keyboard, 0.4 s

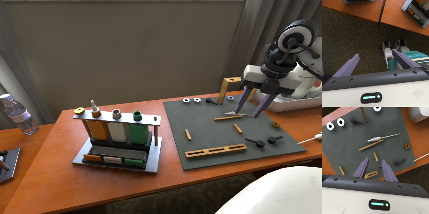R 311 320 391, 1 99 16, 93 5 -37, 50. L -367 66 -80, 0 100 0, 83 0 56, 128. Base. Head -34 37. Camera 432, 0 61 79, 100 0 0

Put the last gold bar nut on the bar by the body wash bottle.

R> d109 f8 w6 i2 q13 l2
